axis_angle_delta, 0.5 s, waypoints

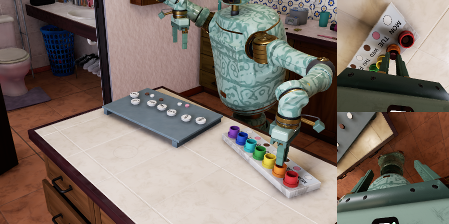R 354 -97 225, 0 0 -100, 0 -100 0, 110. L 343 718 78, 0 -1 -100, 84 55 0, 17. Base. Camera 974 1478 701, -30 -84 -44, -94 34 -1

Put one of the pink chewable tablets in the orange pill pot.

right position: 0.0 0.0 0.0; rotation: 0.72 -0.68 -0.15 0.1
left position: 0.1 0.1 -0.8; rotation: 0.96 0.20 0.19 0.5; gripper: 1.6
base: 0.0 0.1 0.0
